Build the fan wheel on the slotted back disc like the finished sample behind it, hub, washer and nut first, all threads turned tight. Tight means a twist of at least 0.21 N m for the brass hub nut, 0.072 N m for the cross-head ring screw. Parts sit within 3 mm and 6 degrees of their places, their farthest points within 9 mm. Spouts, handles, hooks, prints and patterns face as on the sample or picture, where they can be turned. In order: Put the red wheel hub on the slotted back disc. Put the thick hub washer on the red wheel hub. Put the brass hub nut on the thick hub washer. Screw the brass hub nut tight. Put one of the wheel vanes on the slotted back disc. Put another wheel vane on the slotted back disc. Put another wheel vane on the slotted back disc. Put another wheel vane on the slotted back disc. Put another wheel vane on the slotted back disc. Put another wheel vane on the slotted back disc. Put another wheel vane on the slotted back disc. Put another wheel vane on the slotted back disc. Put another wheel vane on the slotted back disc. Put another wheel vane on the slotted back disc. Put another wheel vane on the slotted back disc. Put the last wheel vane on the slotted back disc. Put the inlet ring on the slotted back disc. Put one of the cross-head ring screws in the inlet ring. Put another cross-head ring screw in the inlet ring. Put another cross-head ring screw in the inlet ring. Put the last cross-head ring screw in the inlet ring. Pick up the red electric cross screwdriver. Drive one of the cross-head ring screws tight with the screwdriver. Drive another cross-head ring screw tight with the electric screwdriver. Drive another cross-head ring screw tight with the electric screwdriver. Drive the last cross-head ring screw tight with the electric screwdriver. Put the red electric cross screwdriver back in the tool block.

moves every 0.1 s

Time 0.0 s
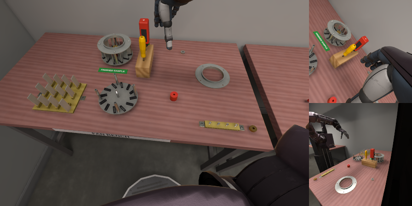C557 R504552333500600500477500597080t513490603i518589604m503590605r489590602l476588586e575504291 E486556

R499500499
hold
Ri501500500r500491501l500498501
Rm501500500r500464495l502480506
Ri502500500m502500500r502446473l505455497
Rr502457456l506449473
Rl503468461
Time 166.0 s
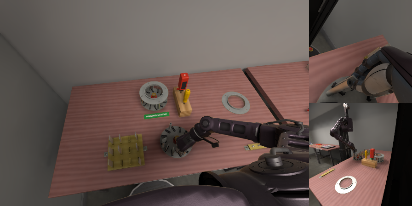C557 R531680297489599499413490452002t513531605i520545606m507545606r491536547l482535543e592595279 E486556

Ri499505500m500506500r500499504l500500502
Rt500499500i500503500m499504500r500499503l500499503
Rr500498506l501498505
Rm499500500r500500503l500499503
R499499500r500501503l500500502
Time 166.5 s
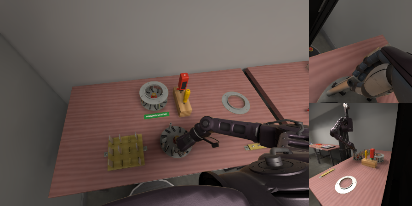C557 R531680297489599499413490452009t513528605i520550606m506550605r491534552l482533547e592595278 E486556

R499499501r500500502l500500501
Rr500500502l500500501
R499499501l500500501
R499491500r500499501l501500501
R499483500
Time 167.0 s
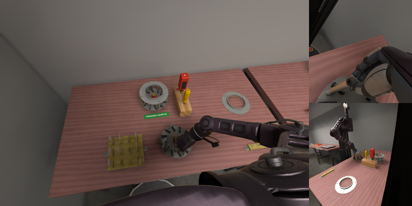C557 R531679297489599499413490452009t513528605i520550606m506550605r491535555l482533549e592595279 E486556

R499477500
R498478499r500500501l500500501
R499485499
hold
R499499500
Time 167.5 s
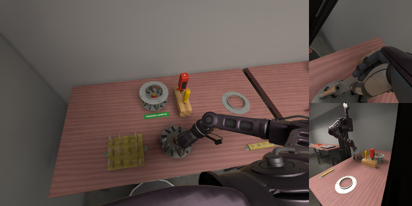C557 R531671297489599500413490452009t513528605i520550606m506550605r491534556l482533550e595590279 E486556

hold
hold
hold
B500500501
B504496509
B510491525
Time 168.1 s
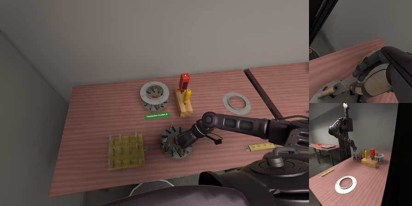C557 R531671298489599500413490452009t513528605i520550606m506550605r491534556l482533550e596590279 E486556

B517484543
B523479557
B527476565
B529476569
B527477566
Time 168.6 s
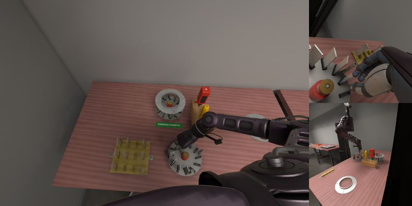C557 R530671297489599499413490452009t513528605i520550606m506550605r491534556l482533550e595590274 E486556

B524480557
B518484544
B510491526
hold
hold
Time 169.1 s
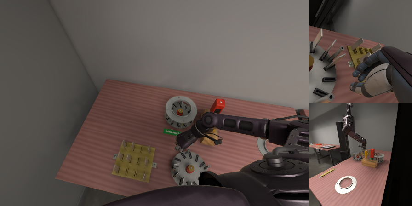C557 R530671297489599499413490452009t513528605i520550606m506550605r491534556l482533550e595590278 E486556

hold
hold
hold
R492500500500502500500t500498500i500503500m500502500
R482500496500504499500t500496500i500504500m500504500
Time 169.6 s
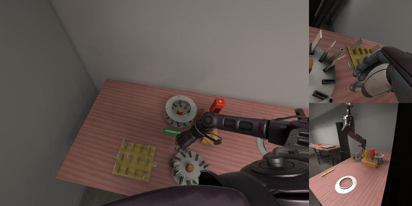C557 R529671297489599500412490453011t513527605i520551606m506551605r491534556l482533550e595590278 E486556

R466499491500508498500i500504500
R454498489499512498500
R445498488499514498500
R442498488499515498500
R441498487499516498500
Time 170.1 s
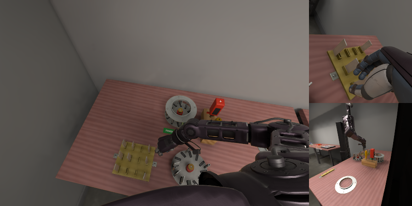C557 R507671292493600500404493472017t513524605i520554606m506554605r491534556l482533550e588597281 E486556

R440498486500516498500
R441498486500516498500
R442499487500516498500
R441498487499516498500
R441499488499516498500
